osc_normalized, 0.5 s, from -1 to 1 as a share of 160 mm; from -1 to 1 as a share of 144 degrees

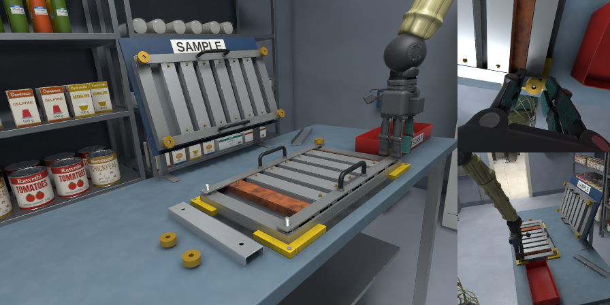R 556 -322 60, 1 0 -100, -46 -89 -1, 40. Base. Camera 577 499 295, 48 -83 -29, -87 -48 -8

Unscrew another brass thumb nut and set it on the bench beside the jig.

[0.001, -0.005, -0.004, 0.002, 0.000, -0.449, 0.29, 0.000, 0.000, 0.000]
